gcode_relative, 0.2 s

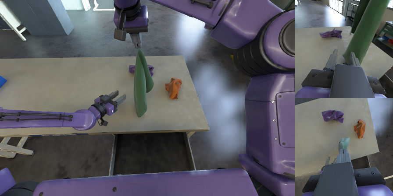R 550 9 1246, 35 -14 -93, -13 -99 9, 2. L 486 120 1002, 78 -54 -31, -57 -82 0, 40. Base. Head -3 54. Camera 123 -4 1476, 58 -3 -81, -5 -100 0

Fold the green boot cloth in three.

T1 G91 G1 X0.0 Y0.0 Z0.0 A0.0 B0.0 C0.0 S0.0
